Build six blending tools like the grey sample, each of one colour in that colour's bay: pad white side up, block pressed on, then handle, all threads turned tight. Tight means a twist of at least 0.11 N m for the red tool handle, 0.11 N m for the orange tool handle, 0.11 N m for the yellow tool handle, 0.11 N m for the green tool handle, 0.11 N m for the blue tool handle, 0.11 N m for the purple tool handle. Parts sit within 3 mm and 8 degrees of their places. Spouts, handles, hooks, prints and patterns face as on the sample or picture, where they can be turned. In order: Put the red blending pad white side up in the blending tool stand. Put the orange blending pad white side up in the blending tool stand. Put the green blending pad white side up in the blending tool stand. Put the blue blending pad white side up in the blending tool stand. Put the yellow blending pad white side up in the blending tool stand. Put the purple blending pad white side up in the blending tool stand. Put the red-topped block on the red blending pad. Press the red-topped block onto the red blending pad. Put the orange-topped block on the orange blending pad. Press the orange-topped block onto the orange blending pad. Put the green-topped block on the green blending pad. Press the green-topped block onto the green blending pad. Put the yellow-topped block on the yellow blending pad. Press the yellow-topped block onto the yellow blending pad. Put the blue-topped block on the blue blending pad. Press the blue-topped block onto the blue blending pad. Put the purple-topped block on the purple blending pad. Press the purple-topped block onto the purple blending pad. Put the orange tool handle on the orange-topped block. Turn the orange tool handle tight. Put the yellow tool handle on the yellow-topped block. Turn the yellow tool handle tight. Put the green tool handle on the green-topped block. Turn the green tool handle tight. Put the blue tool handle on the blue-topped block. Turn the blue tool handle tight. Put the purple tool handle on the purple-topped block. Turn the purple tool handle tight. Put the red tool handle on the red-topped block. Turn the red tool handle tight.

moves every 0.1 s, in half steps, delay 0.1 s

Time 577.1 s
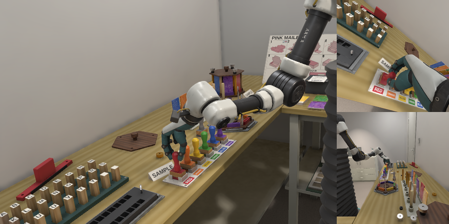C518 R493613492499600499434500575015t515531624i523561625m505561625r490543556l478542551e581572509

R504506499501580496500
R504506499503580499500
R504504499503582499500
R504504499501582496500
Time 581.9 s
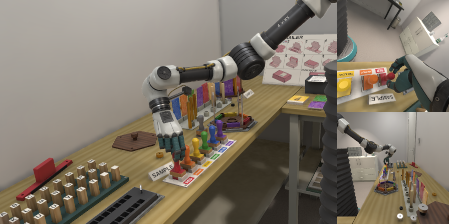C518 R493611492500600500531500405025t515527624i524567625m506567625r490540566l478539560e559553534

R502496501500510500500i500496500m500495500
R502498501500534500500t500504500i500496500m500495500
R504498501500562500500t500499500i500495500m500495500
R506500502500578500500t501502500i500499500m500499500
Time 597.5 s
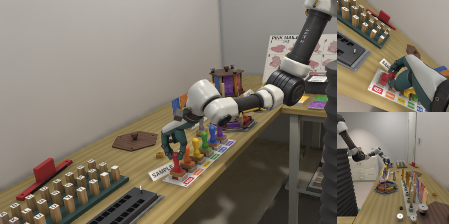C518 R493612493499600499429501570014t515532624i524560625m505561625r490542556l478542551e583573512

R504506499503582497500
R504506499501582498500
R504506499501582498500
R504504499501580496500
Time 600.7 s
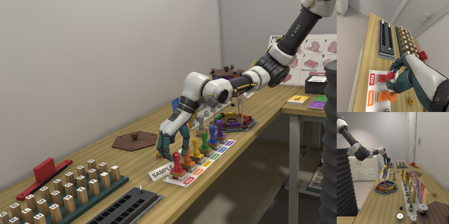C518 R494612493500600501420500440033t515523624i524570625m506571625r490540566l479539560e581562550

R498496499499418497500
R498496499501418498500
R498496499499418497500
R500496500498414499500
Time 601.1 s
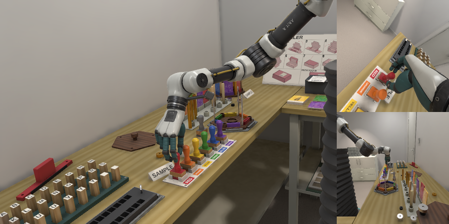C518 R494612493500600501461501408033t515523624i524570625m506571625r490540566l479539560e573556552

R501494498498408499500
R501494498500404500500
R501494496500430500500
R504494495501468498500
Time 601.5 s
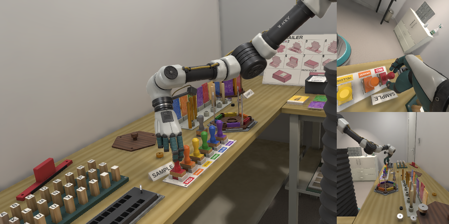C518 R493611493499600500524500403033t515523624i524570625m506571625r490540566l479539560e562553539

R504496499501492498500
hold
hold
Rt500502500i500498500m500498500
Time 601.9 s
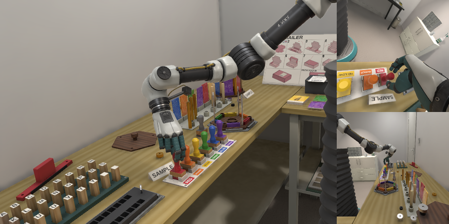C518 R493611493500600500532500405033t515523624i524570625m506571625r490540566l479539560e559552533

R503496499500502500500t500505500i500496500m500495500
R503496499500504500500i500496500
R504496501500504500500t500504500i500496500m500495500
R504496501500506500500t500504500i500496500m500495500
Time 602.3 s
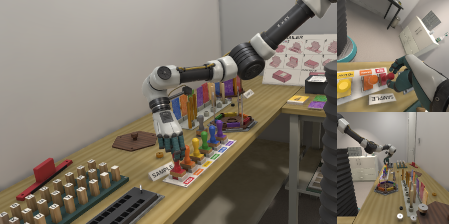C518 R493611493500600500530500405023t515528624i524566625m506566625r490540566l479539560e559553534

R502496501501526503500t500504500i500496500m500495500
R503498499502556501500t500504500i500495500m500495500
R504500499500576500500t500499500i500495500m500501500
R504500501499582502500t501505499i500499500m500498499
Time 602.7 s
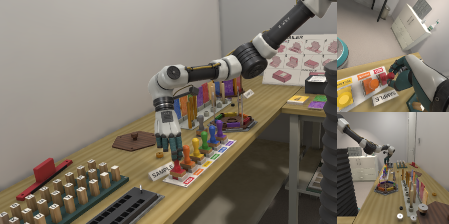C518 R493611493500600501496501400018t514529625i524562626m506562626r490540566l479539560e565554544

R504502501499582502500t502515495i499495498m499493497r500501498l500500498
R503504499500582500500t503524491i498491496m499488495r500500497l501500497
R501504498500580500500t503524491i498489496m499487494r500500497
R503504499500582500500i498488496m500486494r500500497l501501497
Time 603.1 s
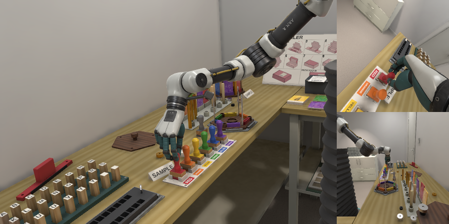C518 R493612493500600500441501419014t515532624i524561625m506562625r490540563l479539557e576558552

R503504499500582500500m500487495r500500497
R501504498502582501500r500500497l500500498
R501506498502582501500r500500497l500500498
R502506501502584501500
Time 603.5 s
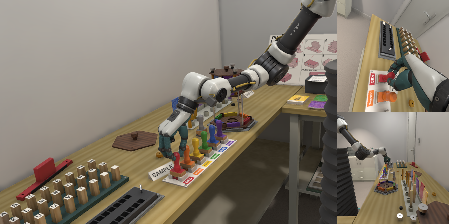C518 R493612492500600499406500465014t515532624i524561625m506562625r490540560l479540554e584567544

R502506501503584499500r500501497l500501498
R500506500503582499500
R500508500503578499500
R502508501503576499500t503524491r499501499l500501499
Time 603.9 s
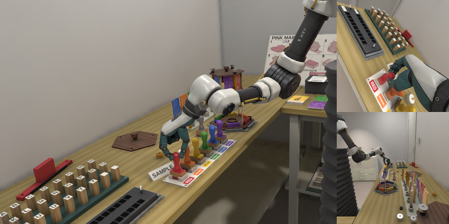C518 R493612492500600499401500515014t515532624i524561625m506561625r491541557l479541552e587572532

R502508501503576499500
R502506501503574497500
R503506499501574496500r500501499
R502506501501574498500
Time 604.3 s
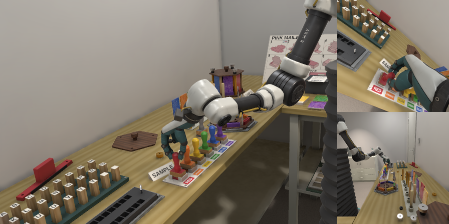C518 R493612492500600499427501568014t513532624i524560625m506561625r490542557l478541552e583573513

R504506501503576499500
R504506501503576497500t507524491i498491496r500501499l500500499
R504506499501574496500
R506504500501564496500t511524491i498492497m499487494
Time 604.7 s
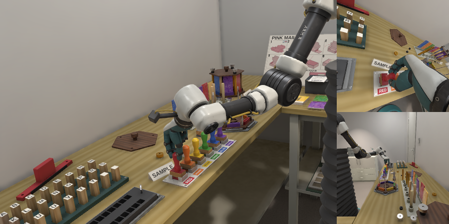C518 R493612492499600499466500594013t510532623i524559624m506562625r490543556l478542551e577569503

R506504500501546496500
R508504501501532498500t515524492i498493498m499485494
R504496499500486500500
R503496499500476500500t517525491m499484493
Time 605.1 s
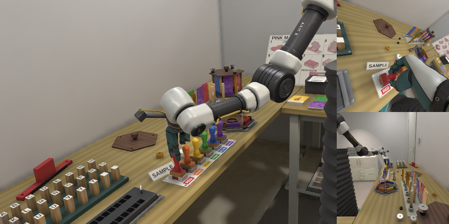C518 R492612492499600499488501599013t507532623i523558624m507563625r490543555l478542551e571564498

hold
hold
Rt517525491
R504502499
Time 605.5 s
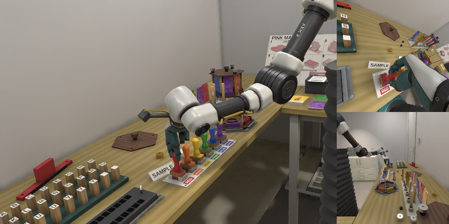C518 R492612492499600499483500598014t509532623i524558625m507563625r490543555l478542551e572565499

R507506498t518526490i498492497
R509512499500500500500
R509514499
R509516499501496498500
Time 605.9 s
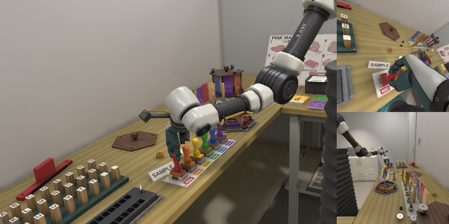C518 R493612492498600499482500598014t510532623i524559625m508562625r490543555l478542551e573565499

R509518499501492498500
R509518499501492498500
R509520499501494498500t507524491m498487495
R507520498
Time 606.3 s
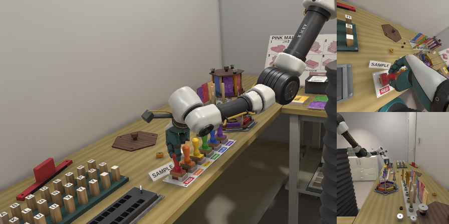C518 R493612492497600500476499597014t510532623i524559625m507562625r490543555l478542551e574567500

R507520498499498496500
R509520499499500496500
hold
hold
R509514499t504512497i499496499m500493498
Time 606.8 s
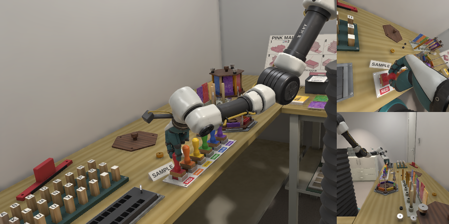C518 R493612492498600500476500597013t508532623i523559624m506563625r490543555l478542551e574567500

R509510499t500501500i500499500m500499500
R508506501t500498500i500502500m500502500
R508502501t500496500i500504500m500504500
R509500499t503490500i500512500m500510500r500499502l500499501
R507494498t506488501i500515501m500511500r500498506l501498505
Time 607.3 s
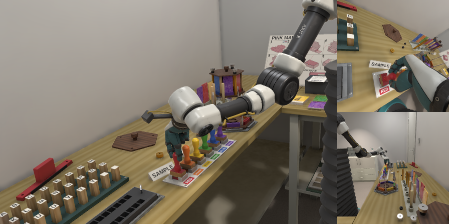C518 R493613493499600500476500597020t508529623i524562625m506566625r490543555l478541551e574567500

R504482499500496500500t505492501i500511501m500507500r500499504l500499504
R504472501500490500500t504497501i500504501m500502500r500497504l501498504
R502464501500488500500m500499500r500499505l501499504
R503458499500488500500i500499500
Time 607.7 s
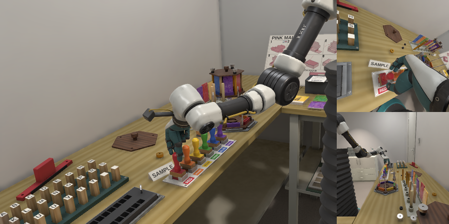C518 R494609493500600500471500596040t514519624i524574626m506575625r490540561l478539556e575568502

R503462499500486500500t501501500r500501503l500501503
R502474501500486500500r500500502l500500501
R502486501l500500501
hold
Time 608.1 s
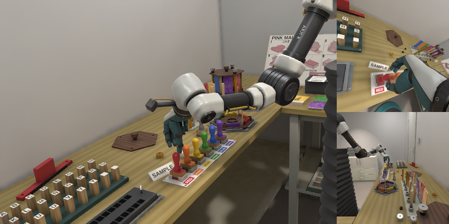C518 R493603492499600499463500593039t515520624i524574626m506574625r490540565l479539559e575568503

R503496499
hold
R503492499t500494500i500506500m500506500
R505478498500496500500t500490500i500511500m500511500
R510462495500490500500
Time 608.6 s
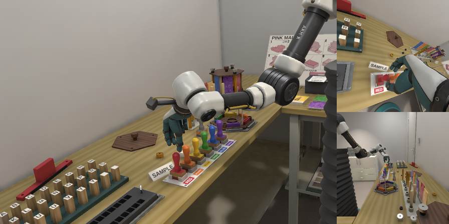C518 R494601492500600499462500592049t515515624i524579626m507579625r490540566l479539559e575568503

R524446487500472500500m500505500
R536434477500456500500
R544430471500446500500
R544434471500446500500
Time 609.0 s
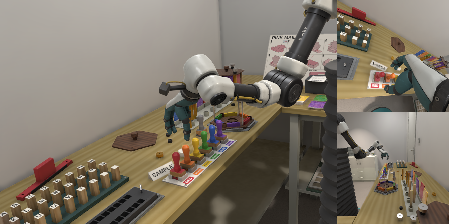C518 R500589488500600499438500578059t515510624i524584626m507584625r490540566l479539559e581571505

R541444474500452500500
R531456479500462500500
R517474489500478500500
hold
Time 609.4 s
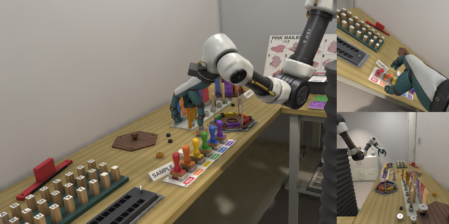C518 R506580484500600499419500558059t515510624i524584626m507584625r490540566l479539559e585573506

R503498499
hold
hold
hold
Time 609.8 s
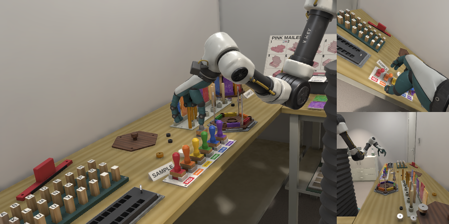C518 R506580484500600499419500558059t515510624i524584626m507584625r490540566l479539559e585573506

hold
hold
hold
hold
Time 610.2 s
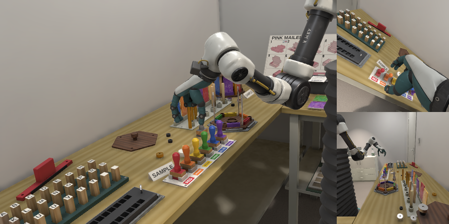C518 R506580484500600499419500558059t515510624i524584626m507584625r490540566l479539559e585573506

hold
hold
hold
hold
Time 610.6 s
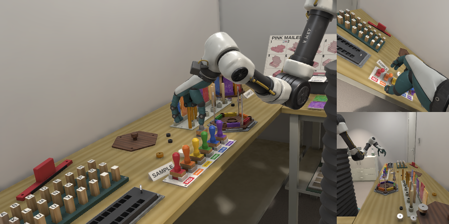C518 R506580484500600499419500558059t515510624i524584626m507584625r490540566l479539559e585573506

done
